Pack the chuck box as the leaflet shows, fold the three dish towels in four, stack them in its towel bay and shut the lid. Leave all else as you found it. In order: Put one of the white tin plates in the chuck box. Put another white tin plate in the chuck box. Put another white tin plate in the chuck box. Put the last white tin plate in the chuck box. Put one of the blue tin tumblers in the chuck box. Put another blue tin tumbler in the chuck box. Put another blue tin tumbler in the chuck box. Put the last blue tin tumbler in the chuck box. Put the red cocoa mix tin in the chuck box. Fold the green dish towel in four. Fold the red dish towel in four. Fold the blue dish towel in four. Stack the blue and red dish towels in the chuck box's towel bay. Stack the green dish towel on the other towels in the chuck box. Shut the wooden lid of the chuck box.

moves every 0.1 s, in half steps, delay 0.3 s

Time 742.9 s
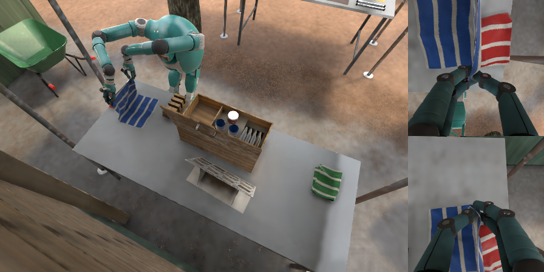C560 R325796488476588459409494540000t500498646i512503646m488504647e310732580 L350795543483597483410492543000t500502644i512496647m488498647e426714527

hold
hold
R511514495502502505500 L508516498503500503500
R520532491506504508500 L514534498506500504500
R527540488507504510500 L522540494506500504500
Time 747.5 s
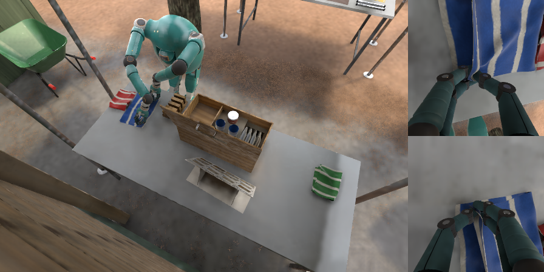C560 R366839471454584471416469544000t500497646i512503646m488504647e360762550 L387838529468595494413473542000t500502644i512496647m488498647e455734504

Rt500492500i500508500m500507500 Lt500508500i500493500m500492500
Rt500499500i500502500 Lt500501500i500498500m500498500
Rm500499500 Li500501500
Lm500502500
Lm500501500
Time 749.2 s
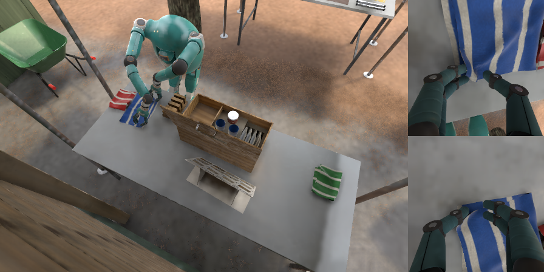C560 R367838470455584471415470544024t500479645i512521646m488520646e361762549 L389837528469595494413474542024t500521646i512480646m488480647e455733503

R499452503498494490500 L507462490499500487500
R494456507499494489500 L503462492499500487500
R492456510502494490500e458462508 L500460491499500489500
R487458515503492492500 L499460489500498491500
R482462519503490492500 L499462487500494491500
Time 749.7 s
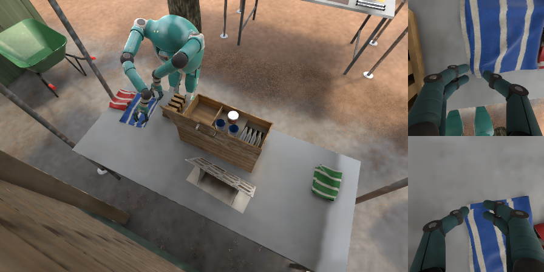C560 R371827469463587467412477541024t500479645i512521646m488520646e357755549 L394828525478597492411483542024t500521646i512480646m488480647e457722506

R479466521504488494500 L498464486500492491500
R475466522504486494500 L497462484501490493500
R476468524506486493500 L498464481503488492500
R476470524506488493500 L499464478504486494500
R475468522505488496500 L499464478502486495500
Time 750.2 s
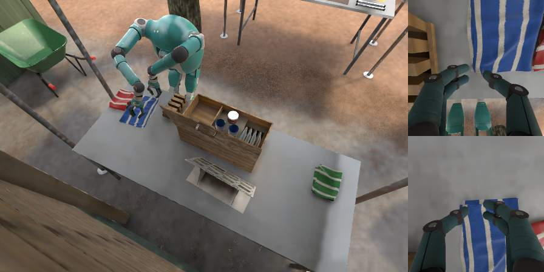C560 R367816474472590466407483532024t500479645i512521646m488520646e344747553 L394817522486599491408490538024t500521646i512480646m488480647e458714509

R475470522505488496500 L498468481502486495500
R487482515503492497500e478482514 L497480488
R495494504
L502500499500498500500
hold
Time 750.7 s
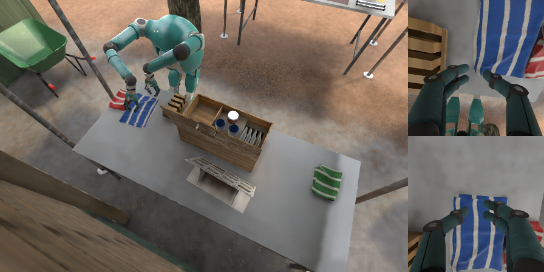C560 R361808480481592467403487520024t500479645i512521646m488520646e331741559 L394808517492599493404494526024t500521646i512480646m488480647e460711509

L500500500
R498500501502498499500t500495500i500505500m500505500 Lt500504500i500496500m500496500
R491500509505484502500t500486500i500513500m500514500 L498500496500496500500t500513500i500488500m500488500
R484500518507470506500t500480500i500520500m500520500 L496502495500490500500t500520500i500480500m500480500
R482500524510464507500 L496502495502488499500t500517500e493498503
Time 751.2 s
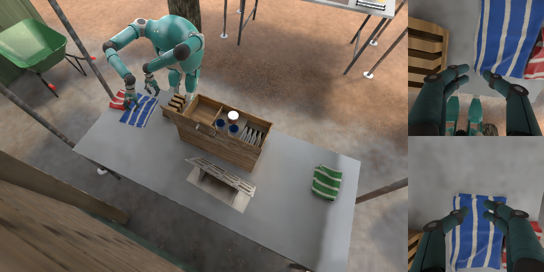C560 R360808480481593467403487520024t500479645i512521646m488520646e330740560 L394808517492599493403494525024t500521646i512480646m488480647e461711509

R481498522510464507500i500510500m500510500 L496502495502486499500
R481498522510464507500 L495500494500486500500i500495500
R481498522510462507500 L495500494500488500500
R481500522511462506500 L496502495500488500500
R481498522511464506500e483490516 L496502495502488499500
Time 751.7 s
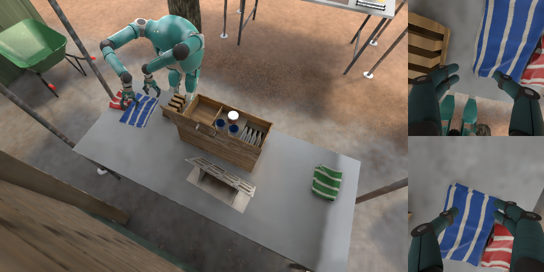C560 R356808485485594469402482491064t500459645i512540646m488540646e325739564 L393808516493600493401494516063t500541646i512461646m488460647e459710510

R482500524510464507500 L496500495502488499500
R481498522510462507500 L498500495500488500500
R483500521511462506500 L498502495500486500500
R483498521510464507500 L495502494500486500500
R483500521510464507500 L496502495500488500500
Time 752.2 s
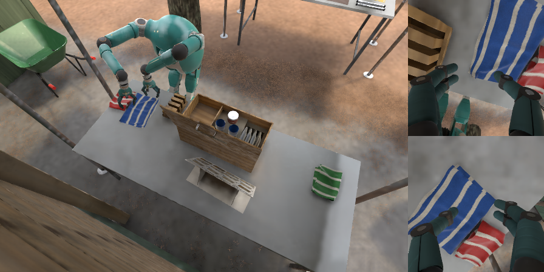C560 R352807491490596474413479456065t500458645i512540646m488540646e319737569 L392808514494600493400494504065t500542646i512459647m488460647e458711510

R483500521510464507500 L496502495502488499500
R487500519510462507500 L495500494502488499500
R486500517507462506500e492492510 L496500495500488500500
R487500515507462506500 L496502495500488500500
R491500513507462506500 L495502494501488502500
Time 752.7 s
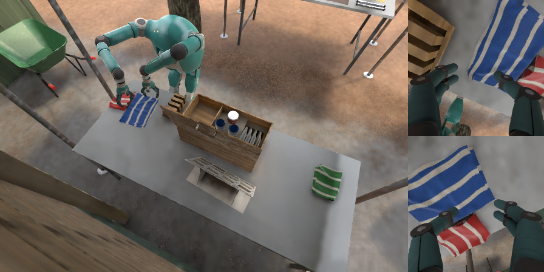C560 R347807497493598479435479427065t500458645i512540646m488540646e315737573 L391809513495600493400495492065t500542646i512459647m488460647e456711510

R491504515507462506500 L498502495503486501500
R492500512507462506500 L498500495502486499500
R492500512507462506500 L496502495500488500500
R492502512506462504500 L496504495500488500500
R494504511504464505500 L495504494500488500500
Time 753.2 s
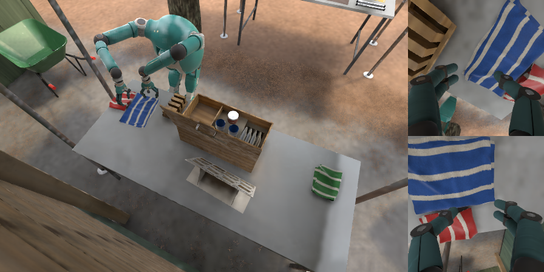C560 R344807501494598483466482408065t500458645i512540646m488540646e313736576 L390809511495600493402494480065t500542646i512459647m488460647e455711511

R496502511504462505500 L493504494502488499500
R498502510504462505500 L494504496502488499500
R497504508504462505500e497498503 L496504495500488500500
R497504508504462505500 L496504495500486500500
R497502508506462504500 L496504495502486499500
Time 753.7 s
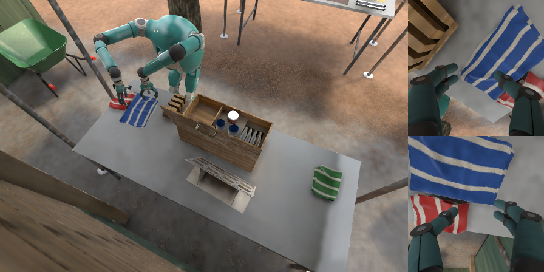C560 R343808504496599486502486401065t500458645i512540646m488540646e311737578 L388810510497600493405495469065t500542646i512459647m488460647e454712511

R499502507506462504500 L496504495502488499500
R499504507503462503500 L493506494500488500500
R499504507503462503500 L493506494500488500500
R499504507503464503500 L496504495500488500500
R500502504502478504500 L498502496
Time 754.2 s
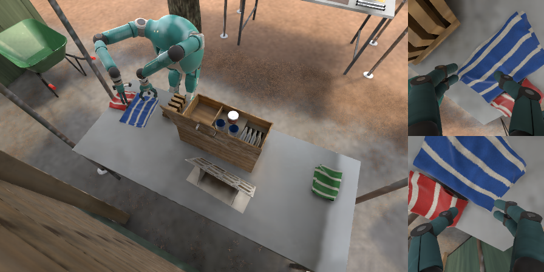C560 R342809506497599489537491408065t500458645i512540646m488540646e310737578 L387811509498600494410495458065t500542646i512459647m488460647e452714511

R500500500501492502500
hold
R500500500
R500500500500498500500e501492502
R499502503501484502500 L497502499503494501500
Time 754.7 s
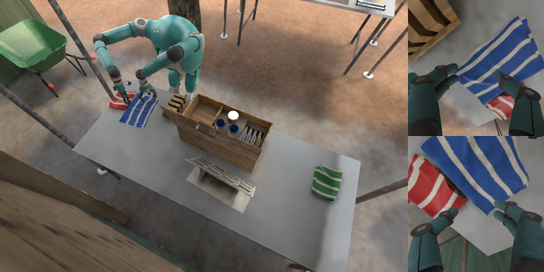C560 R342809508497599490556493418065t500458645i512540646m488540646e310738579 L386812508498600494413495452065t500542646i512459647m488460647e450714511

R500504504503470503500 L494506496503488501500
R499508507503464503500 L494510496502488499500
R499506507503462503500 L496508495500488500500
R501506506503462503500 L496506495500488500500
R502506505503460503500 L494506496502488499500
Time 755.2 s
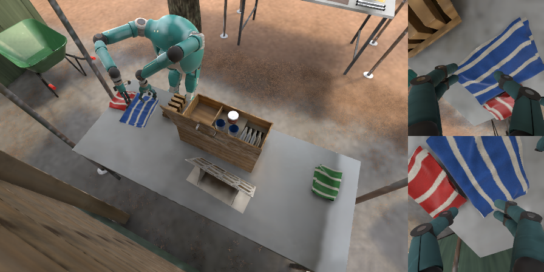C560 R342810508498600491568495427065t500458645i512540646m488540646e310738579 L385812507498600495415495447065t500542646i512459647m488460647e450715511

R500508504503460503500 L494508496502488499500
R500508504503462501500 L493508494500486500500
R502508504503462501500e500500500 L493508494500486500500
R502508504502462504500e500498500 L494508496502488499500
R501510502502462504500e501500497 L496508495502488499500e492504506
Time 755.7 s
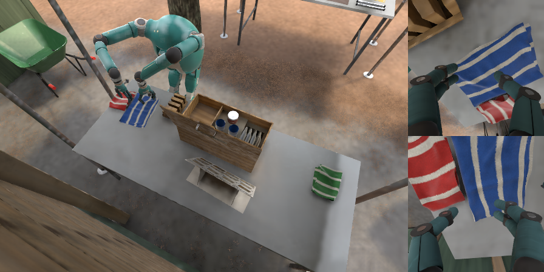C560 R342812510498600493590498456065t500458645i512540646m488540646e309739579 L384814506499600495422496438065t500542646i512459647m488460647e448717511

R500510504503462501500 L494508496501488502500
R502510504503462501500 L493508494501488502500
R502512504503462501500 L494510496502488499500
R501512502503460501500 L494510496502486499500
R501512502501460502500 L494510496500486500500
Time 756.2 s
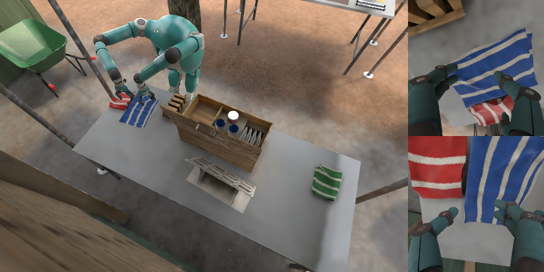C560 R342814511499600494600500491065t500458645i512540646m488540646e309740579 L382816505499600496430496429065t500542646i512459647m488460647e445718512

R503512501501462502500 L494510496500488500500
R503512501503462501500 L493508494500488500500
R503512501503462501500 L493508494502488499500
R503514501501462502500 L494510496502488499500
R503514501501462502500 L494510496501488502500
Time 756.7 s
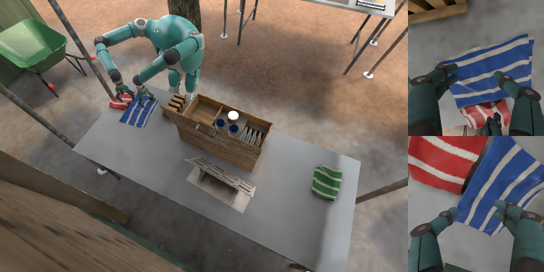C560 R343817511500600496596501527065t500458645i512540646m488540646e309742579 L381819504500600497439497421065t500542646i512459647m488460647e443721512

R503514501503462501500e503502497 L494510496501486502500
R503512501503462501500e503502497 L494508496502486499500
R503512501503460501500e503504497 L494510496502488499500
R502514504503460501500 L493510494500488500500
R503514501501462502500 L493510494500488500500
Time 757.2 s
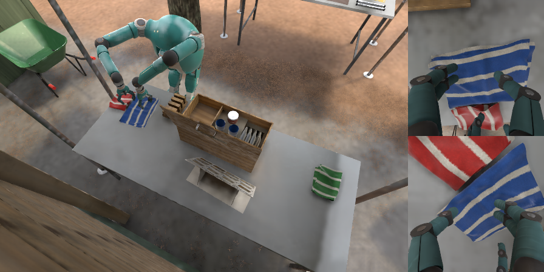C560 R344821512500600498580501560065t500458645i512540646m488540646e310745578 L379822503500600498449498414065t500542646i512459647m488460647e441723512

R503514501501462502500 L494508496502488499500
R503512501502462499500 L496508495502488499500
R503512501502462499500 L496510495500488500500
R501512502503464501500 L494510496500488500500
R501508502501478502500
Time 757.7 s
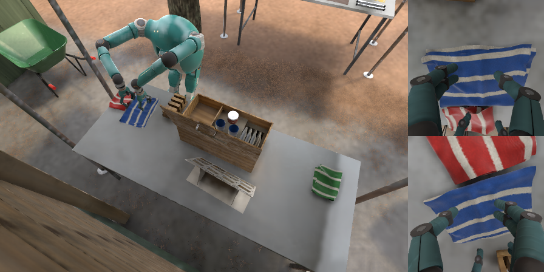C560 R344825512500600499553501585065t500458645i512540646m488540646e310746577 L377824501500600499460500409065t500542646i512459647m488460647e439726512

hold
hold
R500500500500500500500
hold
R500504500 L500504500
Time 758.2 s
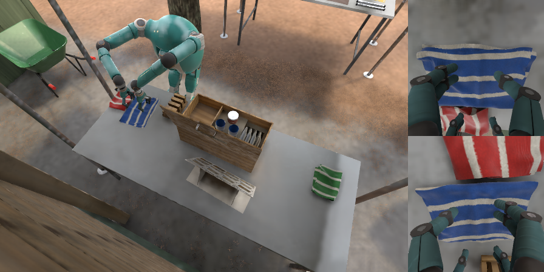C560 R345827513500600500534500594065t500458645i512540646m488540646e311748576 L376825501500600499465500406065t500542646i512459647m488460647e438728513

R499520503500502500500 L500518500
R500536504 L500536500
R498544505500504500500e502516499 L498544501503502501500
R498544505 L498542501503504501500
R499540503500502500500 L498536501
R499536503500502500500 L498532501498502501500
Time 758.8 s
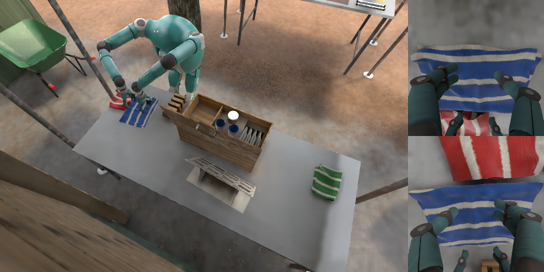C560 R345832513500600500535500594065t500458645i512540646m488540646e311750576 L376831501500600500465500406065t500542646i512459647m488460647e437730512

R498524501 L498524501
R501516502 L500516500
R501514502 L500512500
R500512500 L500510500
L500506500
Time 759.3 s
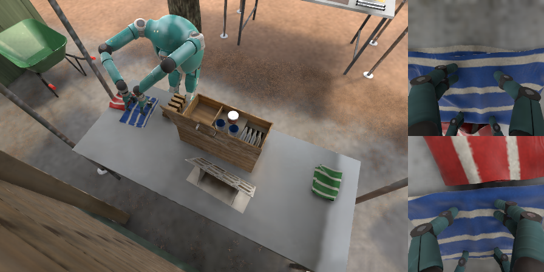C560 R344841514500600500537500593065t500458645i512540646m488540646e312755576 L376839501500600500463500407065t500542646i512459647m488460647e435737512

R500504500
hold
Rm500501501
Lm500499500
Ri500501501
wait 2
R500506500t500505500i500495500m500495500 Lt500495500i500505500m500505500
hold
Rt500505500
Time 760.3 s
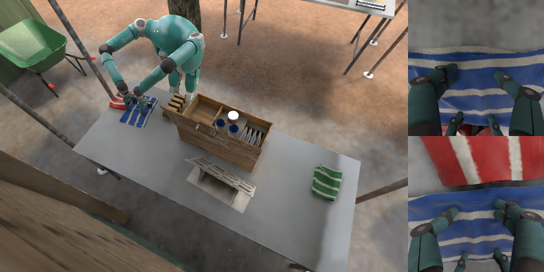C560 R344842514500600501537499593065t500458645i512541647m488541647e312756576 L376840501500600500463500407065t500542646i512459646m488459647e435739512

Rt500505500i500495500m500495500 Lt500495500i500505500m500505500
Rt500505500i500495500m500495500 Lt500495500i500505500m500505500
Rt500505500i500495500m500495500 Lt500495500m500505500
Rt500505500i500495500m500495500 L502506499t500495500i500505501m500505500
Rt500505500i500495500m500495500 Lt500495500m500505500
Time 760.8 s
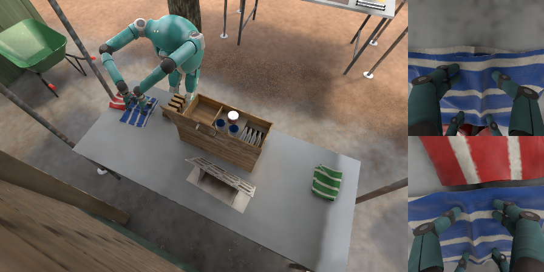C560 R345842514500600501537499593055t500464645i512537646m488537646e312756576 L376840501500600500463500407056t500537646i512463646m488464647e435739512

Rt500505500i500495500m500495500 Lt500495500i500505501m500505500
Rt500505500 Lt500494500i500505500m500505500
Rt500505500i500496500m500496500 Lt500494500i500505500m500505500
Rt500505500i500496500m500496500 Lt500494500i500505500m500505500
Rt500505500i500496500m500496500 Lt500494500i500505500m500505500
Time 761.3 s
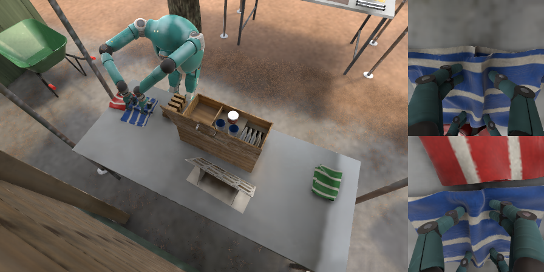C560 R345842514500600501537499593043t500471645i512531646m488531646e312756576 L376840501500600500463500407044t500531646i512468647m488470647e435739512

Rt500505500i500496500m500496500 Lt500494500i500505500m500505500
Rt500505500i500496500m500496500 Lt500494500i500505500m500505500
Rt500505500i500496500m500496500 Lt500494500i500505500m500505500
Rt500505500m500496500 Lt500494500i500505500m500505500
Rt500504500i500496500 L501506502502500499500t500494500m500506500
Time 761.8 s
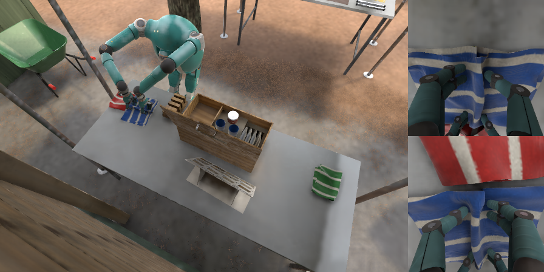C560 R345842514500600500537500593032t500478645i512527646m488527646e312756576 L376840501500600500463500407031t500523646i512474646m488476647e435739512

Rt500504501m500496501 Lt500494500i500504501m500506500
Rt500504501i500496501 Lt500494500i500504501m500506500
Rt500505500i500496501m500496501 Lt500494500i500505500m500506500
R498506501t500506499i500496500m500495500 Lt500494500i500506500m500506500
Rt500506500i500495500m500495500 Lt500494500i500506500m500507500
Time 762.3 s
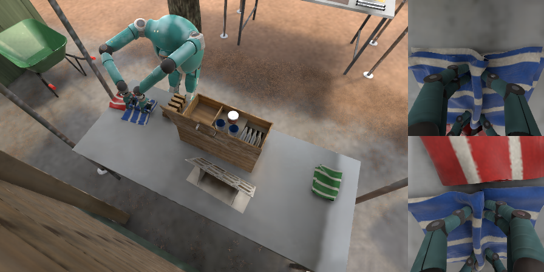C560 R345842514500600500537500593022t500483646i512522646m488522646e312756576 L375840501500600500463500407017t500516646i512480647m488482647e435739512

Rt500506500i500495500m500494500 Lt500494500i500505500m500506500
Rt500505500i500495500m500495500 Lt500494500i500505500m500506500
Rt500505500i500495500m500495500 L502508499t500493499i500506499m500507499
Rt500506500i500495500m500494500 Lt500499499i500506499m500507499
Rt500501500i500495500 Li500507499m500502499
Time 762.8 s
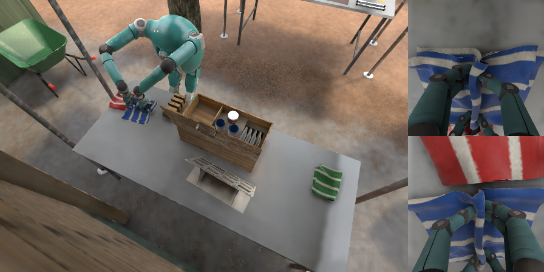C560 R345842514500600500537500593008t500491646i512517647m488516647e312756576 L375840501500600500463500407003t500509646i512487647m488489647e435739512

Ri500494499m500494499 Lt500492497i500506498m500506497
Ri500493499m500492499 Lt500485494i500509496m500510495
Rt500501499i500493499 Lt500480490i500513494m500515493
Rm500496499
Ri500493499m500499499
Ri500493499
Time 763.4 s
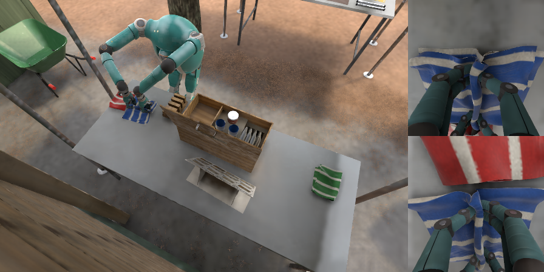C560 R345842514500600500537500593004t500492646i512513647m488512647e312756576 L375840501500600500463500407000t500507646i512489647m488491647e435739512

Ri500496499
Rt500507497i500495498m500493498
Rt500513494i500491495m500489496
Rt500518491i500486494m500485494
Ri500487494
hold
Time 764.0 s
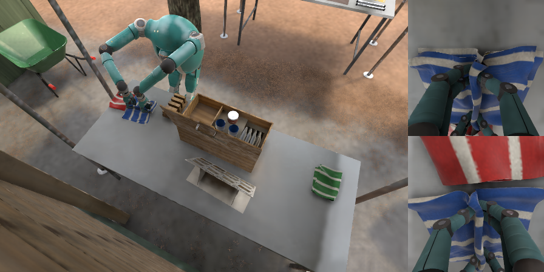C560 R345842514500600500537500593002t500491646i512509647m488511647e312756576 L375840501500600500463500407000t500506646i512489647m488491647e435739512

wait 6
R499490503 L503490501
R499472503 L504474500
R497460499 L501460497
R498460501 L500458500
R500460500 L500460500
R500462500e498472501 L501462497
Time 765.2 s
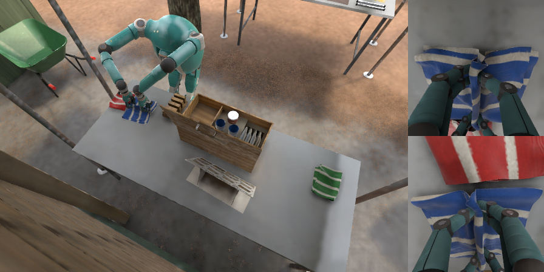C560 R344838514500600500537500593000t500492646i512508647m488510647e311755576 L376836501500600500463500407000t500506646i512489647m488491647e436737512

R501462497500502500500 L503462497500500500500
R501460497498502501500 L503460497498500501500
R502462495 L503460492
R502462495498500501500 L503462492498502501500
R503464492496500502500 L504464489496502502500
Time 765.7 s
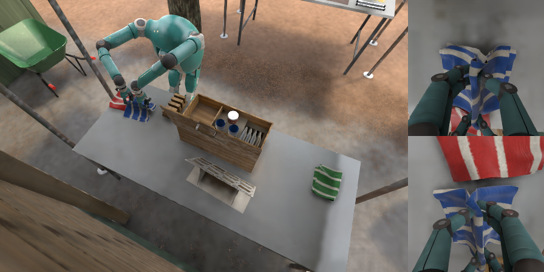C560 R345827514500600500538500593000t500492646i512508647m488510647e310748577 L376825500499600500463500407000t500506646i512489647m488491647e438729512

R504462489496502502500 L505462487494502501500e507470506
R505464487496502502500 L506464484e508470507
R506466484495502502500 L507466481496500502500e511474504
R509470481495502502500 L510470478495502502500e519480498
R513472476495502502500 L512472473493502503500
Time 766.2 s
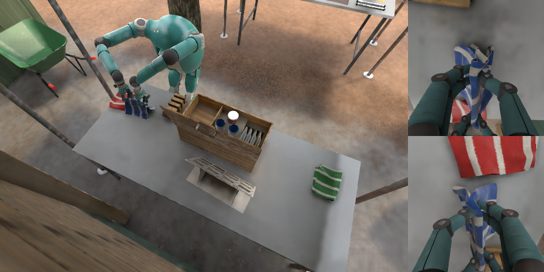C560 R345817511499600497539504592000t500492646i512508647m488510647e310743577 L377814498498600496462496408000t500506646i512489647m488491647e441722513

R516480473495502502500 L514482469493502503500
R516484468493502503500 L515486467493502503500
R515490467493502503500 L515490467493502503500
R517492466493502503500 L517492466493502503500
R517494466491502504500 L517494466493504503500
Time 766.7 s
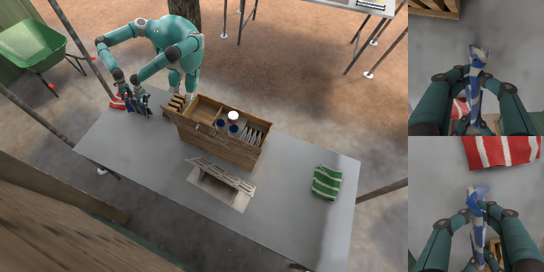C560 R349809505496600491540509591000t500492646i512508647m488510647e313740574 L380807491496599491461490409000t500506646i512489647m488491647e446716512

R516494468493504503500 L515496467493502503500
R511496480496502502500 L510498478
hold
hold
hold
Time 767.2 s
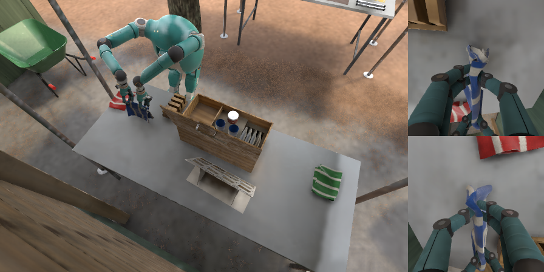C560 R353807496493599485542516589000t500492646i512508647m488510647e319739569 L384805482492599485459483410000t500506646i512489647m488491647e451715511

hold
hold
hold
hold
hold
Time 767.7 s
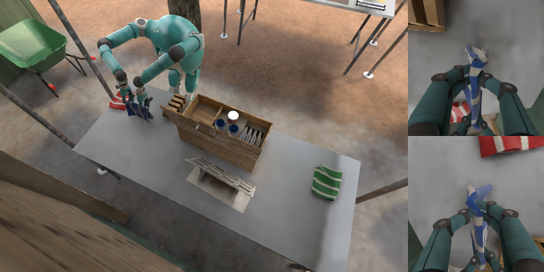C560 R353807496493599485541517589000t500492646i512508647m488510647e319739568 L384805481492599485459483410000t500506646i512489647m488491647e452715511

hold
hold
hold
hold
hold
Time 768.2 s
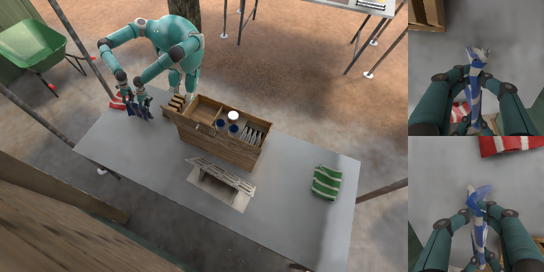C560 R353807496493599485541517589000t500492646i512508647m488510647e319739568 L384805481492599485459483410000t500506646i512489647m488491647e451715511

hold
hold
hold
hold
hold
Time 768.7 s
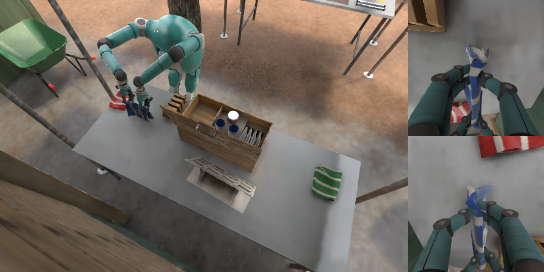C560 R353807496493599485541517589000t500492646i512508647m488510647e319739568 L384805481492599485459483410000t500506646i512489647m488491647e451715511

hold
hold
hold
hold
R503522507 L503522507
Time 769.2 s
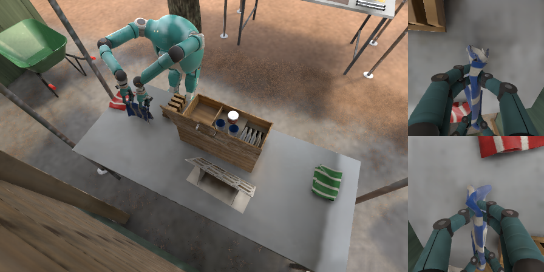C560 R353807496493599485541517589000t500492646i512508647m488510647e319739568 L384805481492599485459483410000t500506646i512489647m488491647e451715511

R507544516e494510505 L507542516
R512552525498500501500e490514507 L512550527
R513542529 L515542533498502501500
R517538536498500501500 L517538538
R518534540496500502500 L519532542498500501500
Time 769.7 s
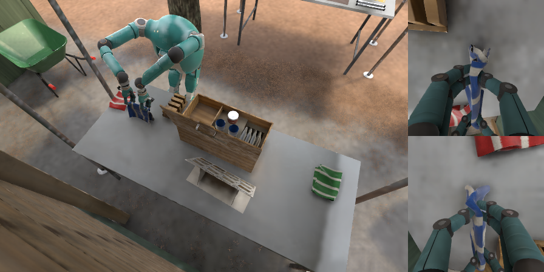C560 R354813498493599485542517589000t500492646i512508647m488510647e319741569 L385811484493599485459483410000t500506646i512489647m488491647e451716510

R519534542 L522532543498500501500
R520532539498500501500 L520530544496500502500e498498501
R518532540498500501500 L520532544e504510494
R519532542496500502500 L519532542498500501500e505516491
R521532541 L520532544498500501500e505516491
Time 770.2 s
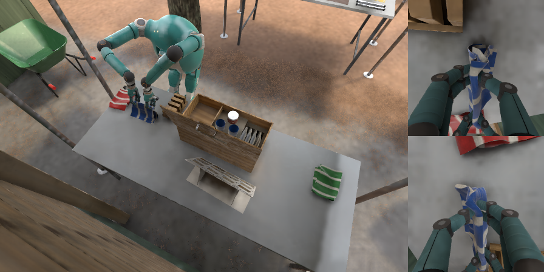C560 R359823508492598482541520589000t500492646i512508647m488509647e315745571 L390821494492598482459480411000t500506646i512489647m488491647e450714511

R521532541498500501500 L520530544e503516492
R521534541496500502500 L520532544498500501500e498516495
R517532538 L518530540e496518495
R511518524 L511516524499500503500e500512496
L503506507e503506497
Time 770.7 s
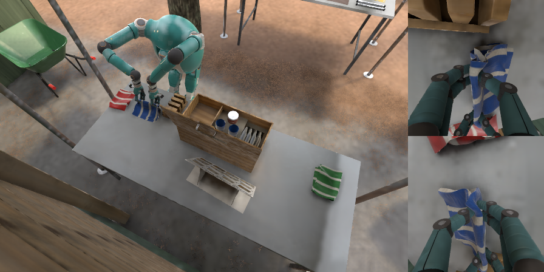C560 R364832519491597479541523588000t500492646i512508647m488509647e314748573 L395830505491597480459478411000t500506646i512489647m488491647e450718510

Le503506497
hold
R501502502500500500500 L501502502
hold
hold
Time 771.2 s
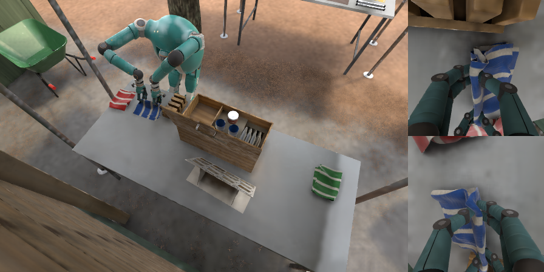C560 R366835523490597479541524588000t500492646i512508647m488509647e313751574 L397833509490597479460476412000t500506646i512489647m488491647e450720509

R500502500
hold
R504504509 L504504509
R512508527502500499500 L512508527501500497500
R518510540504500498500e501500502 L519510542503500497500
R520510544505500498500 L521508545504500498500
